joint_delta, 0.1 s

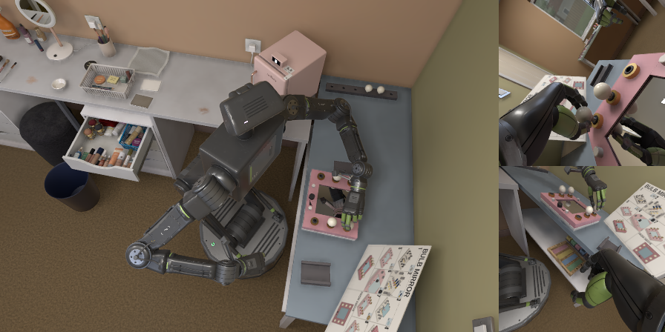R joints -40 57 22 135 86 -62 -24, 236 -244 65, -18 20 -96, 65 76 3, 26, tips 15 18 124, 15 75 126, 6 43 74, -10 40 66, -21 39 59. L joints 40 52 -56 106 96 -35 -63, 467 97 87, 38 -33 -86, -6 92 -38, 28, tips 15 -26 124, 24 -68 125, 6 -70 125, -10 -43 56, -22 -42 51. Torso joints 388. Base. Camera 437 -542 1441, -29 40 -87, 81 59 0

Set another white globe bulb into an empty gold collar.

R501500499500500500501499t500500500i500500500m500500500r500500500l499500500 L521456529402642347303485t501491498i499505499m500509497r500500500l500500500 B500500500
